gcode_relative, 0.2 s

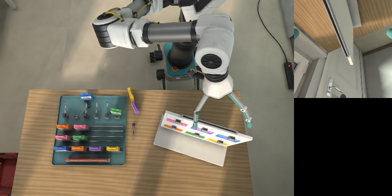R 634 -79 421, 33 27 -90, -37 92 14, 175, tips 0 -96 200, 83 48 200, -83 48 200. Base. Camera 779 -342 1139, -30 3 -95, 10 99 0

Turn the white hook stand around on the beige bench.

G91 G1 X-12.6 Y-3.7 Z-24.8 A-8.3 B9.6 C0.3 S174.9
